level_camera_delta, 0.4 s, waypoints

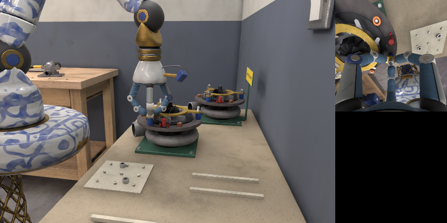R -46 206 662, 0 100 0, -83 0 -55, 20, tips 0 -18 132, 15 8 132, -16 10 132. Base. Camera 317, 0 28 96, 100 -1 0

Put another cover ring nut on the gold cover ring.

R499488499500500500504t500498500i502502500m498500500 B500500500
